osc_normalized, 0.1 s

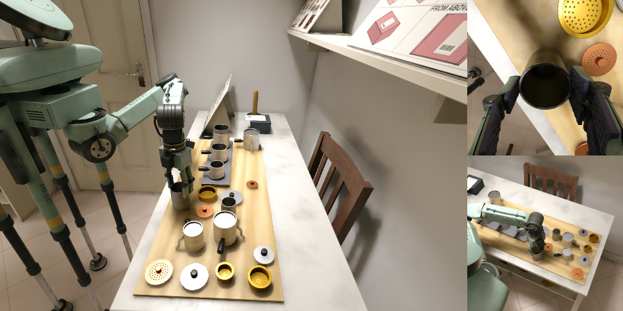R 542 -45 94, 0 -1 -100, 95 -32 0, 58. Base. Camera 809 -613 584, -13 85 -52, 99 17 3

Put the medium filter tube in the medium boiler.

[0.009, 0.030, 0.087, 0.000, 0.000, 0.000, 0.18, 0.000, 0.000, 0.000]
